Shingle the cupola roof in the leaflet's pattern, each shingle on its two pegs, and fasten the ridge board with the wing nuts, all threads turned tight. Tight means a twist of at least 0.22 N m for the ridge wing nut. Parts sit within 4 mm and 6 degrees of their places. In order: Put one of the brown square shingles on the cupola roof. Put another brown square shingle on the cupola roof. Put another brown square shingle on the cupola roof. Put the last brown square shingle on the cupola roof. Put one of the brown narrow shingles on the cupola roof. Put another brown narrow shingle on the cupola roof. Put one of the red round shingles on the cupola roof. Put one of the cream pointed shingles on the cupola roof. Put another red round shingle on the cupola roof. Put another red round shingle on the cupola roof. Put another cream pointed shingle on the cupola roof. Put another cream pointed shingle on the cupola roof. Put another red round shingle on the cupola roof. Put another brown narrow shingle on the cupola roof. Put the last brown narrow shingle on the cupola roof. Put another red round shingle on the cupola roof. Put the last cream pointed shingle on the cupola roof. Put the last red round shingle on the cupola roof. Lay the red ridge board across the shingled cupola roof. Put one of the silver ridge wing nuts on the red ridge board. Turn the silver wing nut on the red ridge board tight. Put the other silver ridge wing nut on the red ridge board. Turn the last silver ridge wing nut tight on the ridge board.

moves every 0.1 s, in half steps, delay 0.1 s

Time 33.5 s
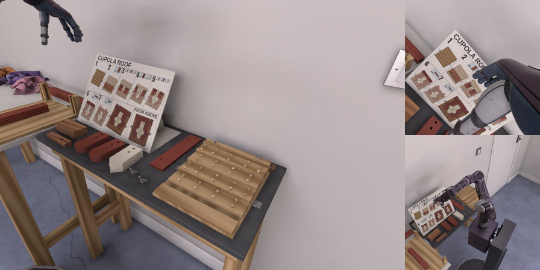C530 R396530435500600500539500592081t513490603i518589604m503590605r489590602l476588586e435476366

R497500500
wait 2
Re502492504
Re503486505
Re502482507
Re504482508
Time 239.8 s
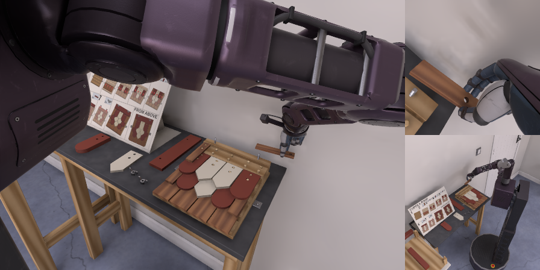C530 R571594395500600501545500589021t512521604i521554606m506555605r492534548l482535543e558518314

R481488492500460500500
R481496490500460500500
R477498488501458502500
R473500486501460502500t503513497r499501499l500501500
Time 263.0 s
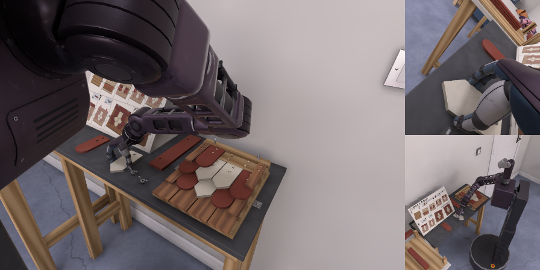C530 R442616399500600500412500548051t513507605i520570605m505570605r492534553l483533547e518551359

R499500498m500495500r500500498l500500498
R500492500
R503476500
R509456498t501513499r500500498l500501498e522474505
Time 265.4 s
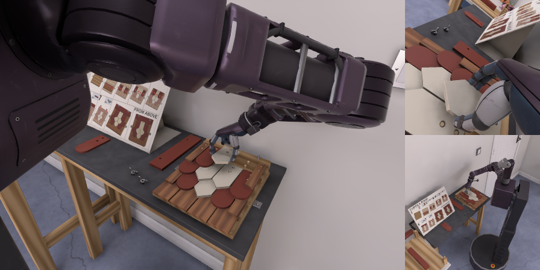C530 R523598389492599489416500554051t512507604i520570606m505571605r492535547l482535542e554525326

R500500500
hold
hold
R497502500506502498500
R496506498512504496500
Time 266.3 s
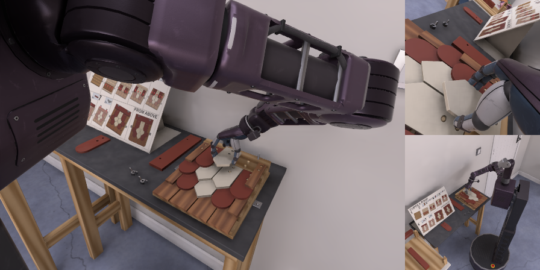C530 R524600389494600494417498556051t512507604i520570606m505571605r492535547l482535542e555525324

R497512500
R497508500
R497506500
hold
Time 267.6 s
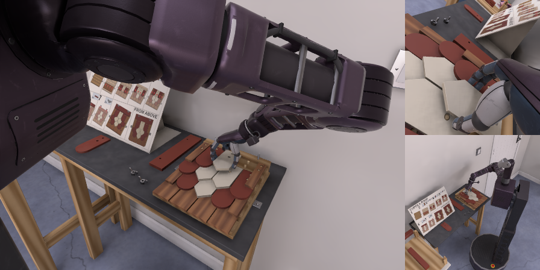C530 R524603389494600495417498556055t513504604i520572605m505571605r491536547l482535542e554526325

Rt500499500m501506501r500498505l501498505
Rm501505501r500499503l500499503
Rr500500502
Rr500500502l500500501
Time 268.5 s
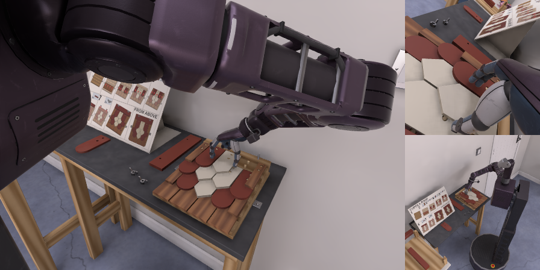C530 R524601389494600494417498556064t512502604i520577605m506580606r492534554l482533548e554525324

R434488517m499498500l501500501
R412496525l500500501
R402498528502500499500l500500501e485506548
R396498528
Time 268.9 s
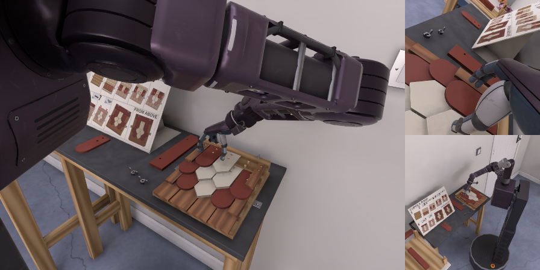C530 R512598393494600494417498556063t512502604i520577605m505577606r492534556l482533549e553526328

R396498528502498499500
R398498526
R398498526502500499500
R396498528503500497500
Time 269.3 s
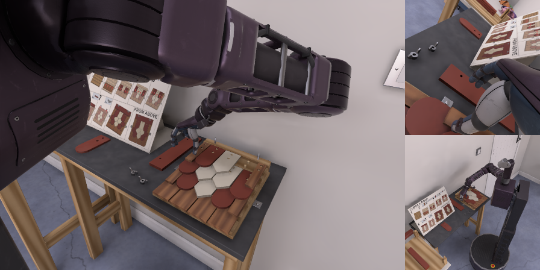C530 R491598399495600495416499555063t512502604i520577605m505577606r492534556l482533549e548528340

R398500526
R398500526503500497500
R398500526503500497500
R398498526e437518559
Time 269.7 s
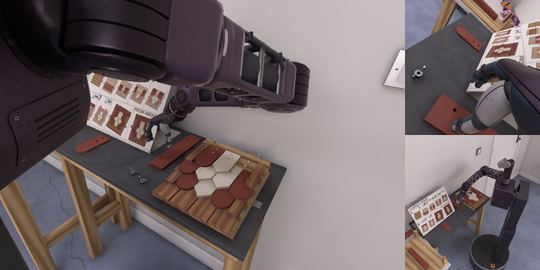C530 R470598404497600496416500555063t512502604i520577605m505577606r492534556l482533549e538533353

R398498526504498499500
R398498526
R398498526503500497500
R398500526503500497500
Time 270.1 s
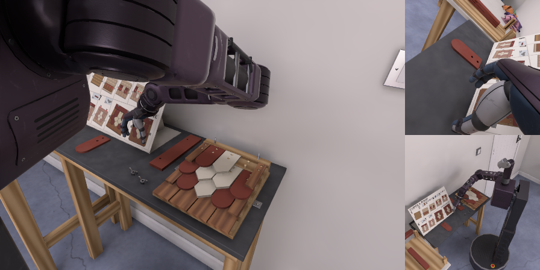C530 R449598410498600498416499554063t512502604i520577605m505577606r492534556l482533549e524537365

R398500526
R399508525
R398520526502500499500
R401534527e393514520
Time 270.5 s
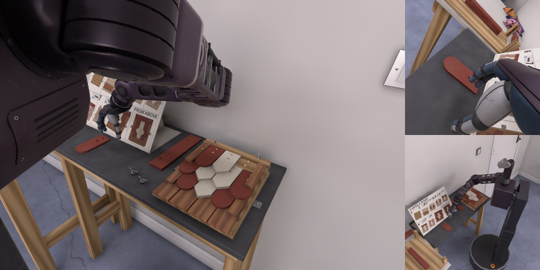C530 R428598416499600499416500554063t512502604i520577605m505577606r492534556l482533549e505540373

R405544526e388514511
R420544521504500499500
R442534514
R467520506
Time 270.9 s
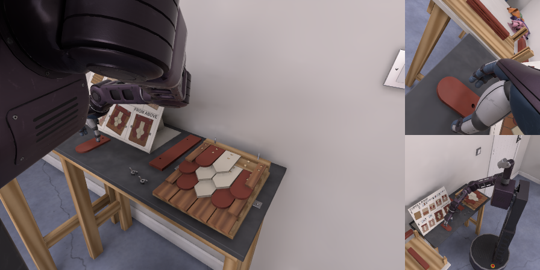C530 R409606422500600499416501554063t512502605i520577605m505577606r492534556l482533549e483544376

R488508502
hold
hold
hold
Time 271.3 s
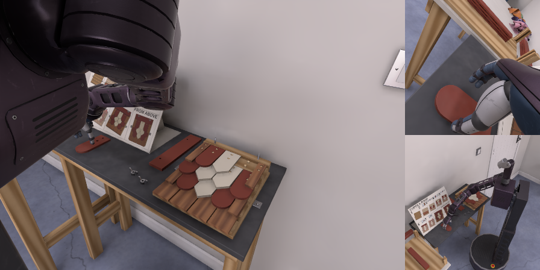C530 R404609423500600500416500554063t512502605i520577605m505577606r492534556l482533549e477545375

hold
hold
R502500499
hold
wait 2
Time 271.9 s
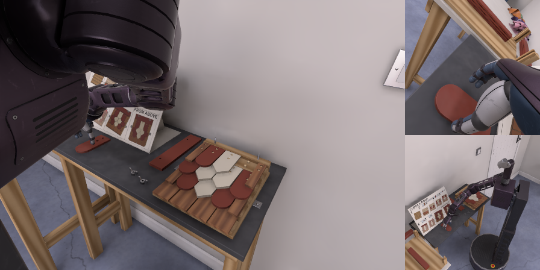C530 R405609423500600500416500554063t512502604i520577605m505577606r492534556l482533549e477545375

R499514498t500501500i500499500m500499500
R499528498
R497528497
R497522497
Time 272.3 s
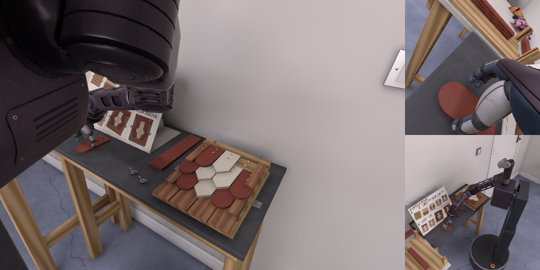C530 R405613423500600500416500554062t513502604i520576605m505576606r492534556l482533549e476546374

R502516499
R502512499
R499508498
R497506500
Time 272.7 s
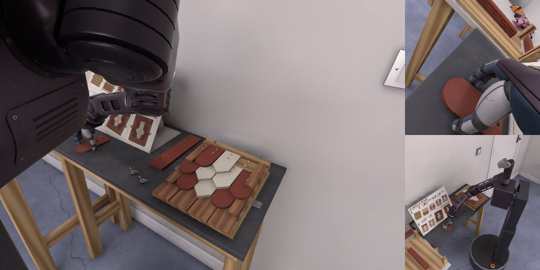C530 R405616423500600500416500554061t513502604i520576605m505576606r492534556l482533549e474548373

hold
hold
Rt500505500i500494500m500495500
hold
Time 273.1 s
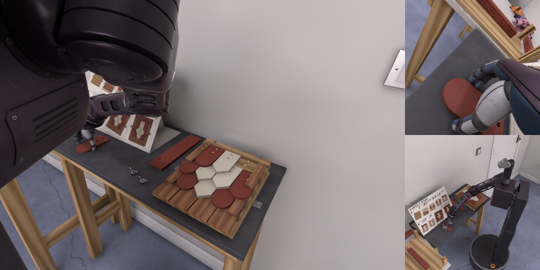C530 R405616423500600501416499554061t513502604i520576605m505575605r492534556l482533549e473548373

R500504497t500505500i500494500
Rt500505500i500495500m500495500
Rt500501500i500499500m500498500
Rt501506500i499498500r500500499
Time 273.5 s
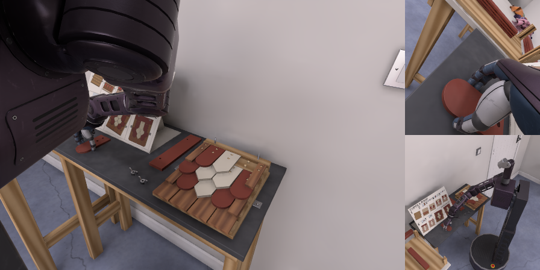C530 R405616423500600501416499554053t512505604i520570605m505571605r492534556l482533549e473548373

Rt501510500i499496500m500497500r500500498l500500498
Rt501514500i499494500m500495500r500500497
Rl501500498
Rt501513499i499492499m500494499r500500498l501501498
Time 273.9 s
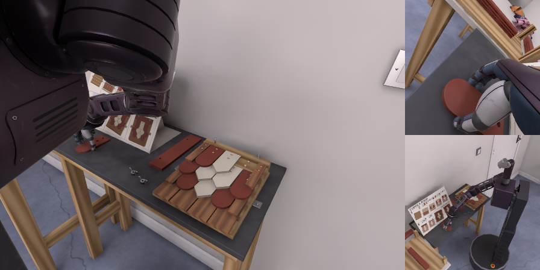C530 R405616423500600501416499554051t512506605i520570605m505571605r492534553l482533548e473548373

Rr500500498
Rr500500498l500500498
R500502500
R500494500i500493500r500500498l500500498
R502484499
R509464495
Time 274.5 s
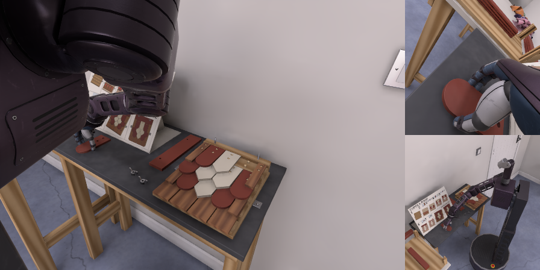C530 R405616423500600500416500554051t512506604i520569605m505570605r492533551l482534545e474548373

R521446491r500501498l500501499
R544434485e579470518
R566430477498500501500
R584434470
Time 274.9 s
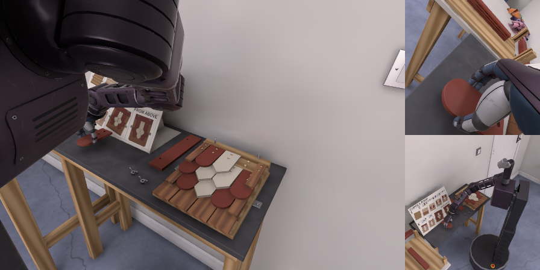C530 R409606421500600501416500554051t512506604i520569605m505570605r492534548l482535544e484544376

R593438468
R594456467497500500500
R594474467496500501500r500501499l500500499
R593488468
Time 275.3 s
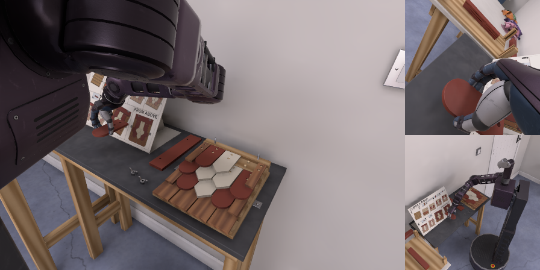C530 R428594415499600500416499554051t512506604i520569605m505570605r492534548l482535543e507539374

R593496468496498501500e585478462
R594500467
R593500468496500501500
R593500468494500502500
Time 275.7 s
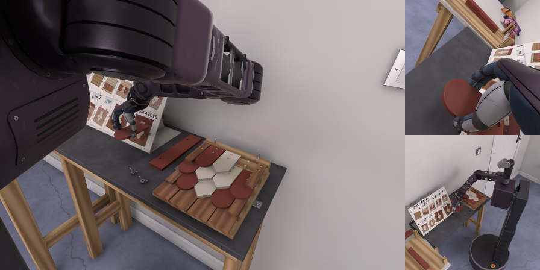C530 R448593409498600498416499554051t512506604i520569605m505570605r492535547l482535542e525535365

R593500468
R593500468496500501500
R591500470496500501500
R593500468494500502500
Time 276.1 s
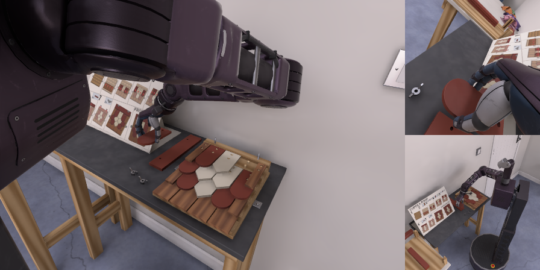C530 R467593402497600496416500554051t512506604i520569605m505570605r492535547l482535542e539531354

R593500468
R593500468497500503500
R591500470497500503500
R591500470496500501500e530476442
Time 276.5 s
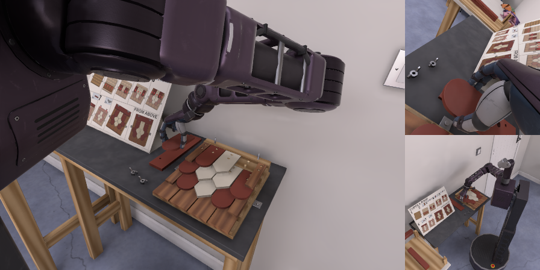C530 R487593396495600493416499554051t512506604i520569605m505570605r492535547l482535542e549526340

R593500468
R591500470497500500500
R591500470
R593502471498500501500
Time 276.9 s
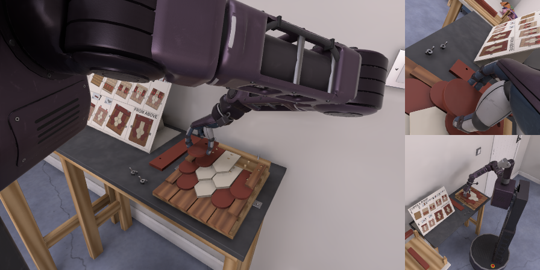C530 R507593389494599491416500554051t512506604i520569605m505570605r492535547l482535542e554522328

R593506468
R590518471497500500500
R581528473
R562528481
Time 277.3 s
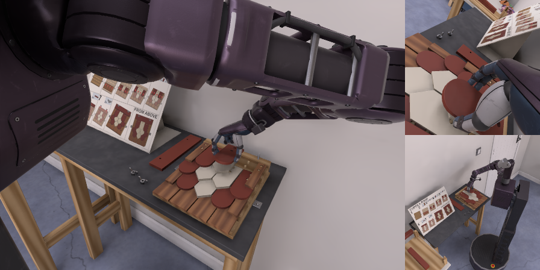C530 R526594383493599490416500554051t512506604i520569605m505570605r492535547l482535542e557520319

R538520487
R516510495
R503502497500500500500
hold
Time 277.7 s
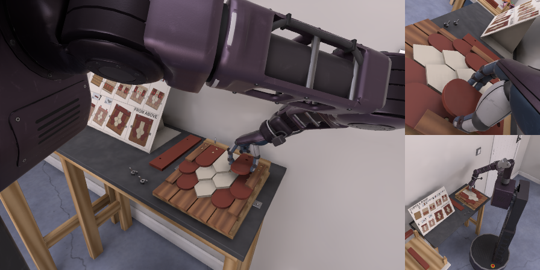C530 R536599380493599490416500554051t512506604i520569605m505570605r492535547l482535542e556522318

hold
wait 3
R496498501
hold
hold
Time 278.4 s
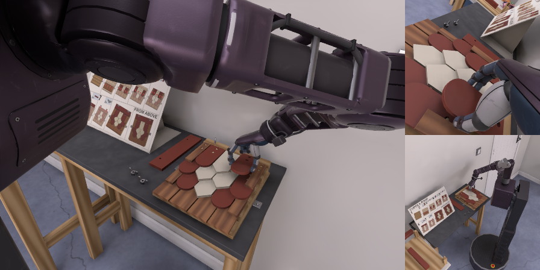C530 R536599380493599490416500554051t512506604i520569605m505570605r492535547l482535542e556522318

hold
R498506501502502499500
R497512503503504497500
R496512501503502497500
R497510500
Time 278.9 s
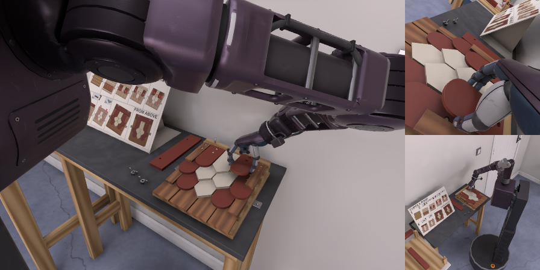C530 R536600380493599491417500555051t512506604i520569605m505570605r492535547l482535542e556522318

R497508500
R497508500
R497506500
hold
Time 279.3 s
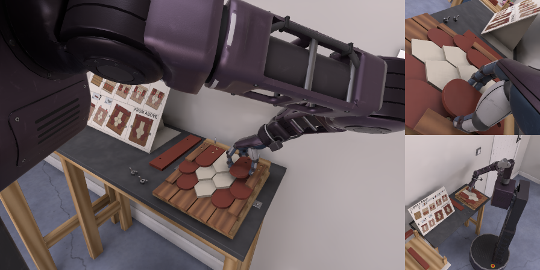C530 R535602380494599491417500555051t512506604i520569605m505570605r492535547l482535542e556523318

R499500498
hold
hold
hold
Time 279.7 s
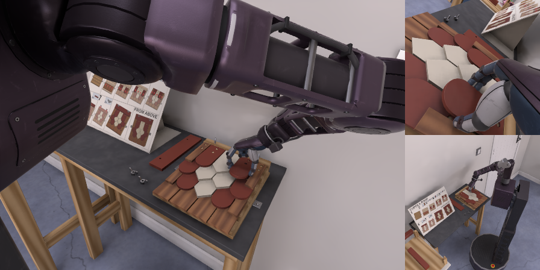C530 R535603380494599491417500555051t512506604i520569605m505570605r492535547l482535542e556523318

Rt501507500i500497500m500498500
Rt500499500i500499500m500499500
Rt500498500i500502500m500502500
Rt500496500i500504500m500504500
Rt500496500i500507500m500506500r500500501l500500501
Rt500497500r500498503l500498504
Rt500499500r500499505l500499503
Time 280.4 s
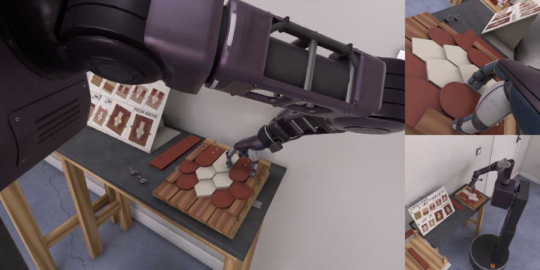C530 R535603380494599491417500555059t512502604i520574605m505574605r492535547l482535543e556523318

Rl501498503
Rr500500502l501499504
Rr500500502
R497494500
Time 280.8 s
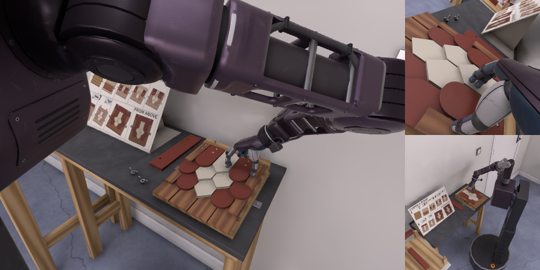C530 R535603380494599491417500555063t512501604i520577605m505576605r492534552l482532547e556523318

R497484500r500500502
R492476506l500500501
R481472515r500500502e502486506
R461478531502500499500e498494520
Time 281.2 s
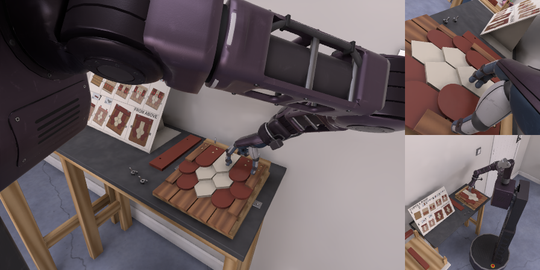C530 R535600381494599491417500555063t512501604i520577605m505576605r492534554l482532549e556522318

R438488550e492506538
R422496563503500497500e486516553
R413498571505500496500e482516561
R411498572506500498500
